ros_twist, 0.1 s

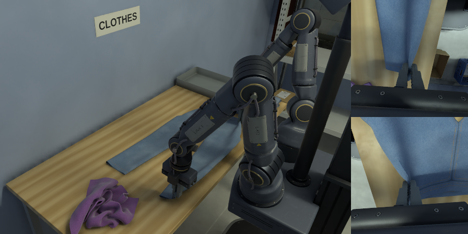R 316 -229 36, 4 0 -100, 100 -1 4, 4. L 281 334 46, 5 0 -100, -100 0 -5, 7. Base. Camera -137 951 842, 48 -68 -55, -80 -60 3

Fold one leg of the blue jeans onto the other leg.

right_twist: {linear: {x: 0.031, y: 0.004, z: 0.054}, angular: {x: 0.00, y: 0.00, z: 0.00}}
right_gripper: {position: 0.001}
left_twist: {linear: {x: 0.038, y: -0.002, z: 0.080}, angular: {x: 0.00, y: 0.00, z: 0.00}}
left_gripper: {position: 0.007}
cmd_vel: {linear: {x: 0.000, y: 0.000}, angular: {z: 0.00}}
